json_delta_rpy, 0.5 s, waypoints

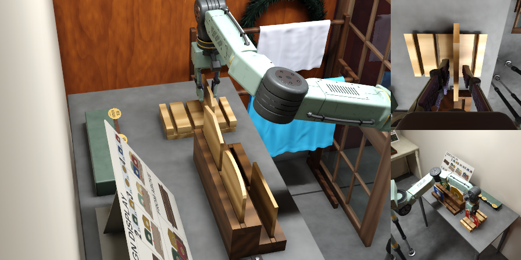R 733 -137 112, 0 0 -100, -91 -41 0, 26. Base. Camera 538 1165 1006, 13 -78 -62, -98 -19 2

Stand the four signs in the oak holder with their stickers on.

{"arm": {"position": {"x": 0.1, "y": -0.1, "z": 0.7}, "rotation": {"roll": -0.3, "pitch": 0.1, "yaw": 0.8}, "grip": 0.00}, "base": {"forward": -0.7, "left": -0.2, "turn_left": 0.0}}
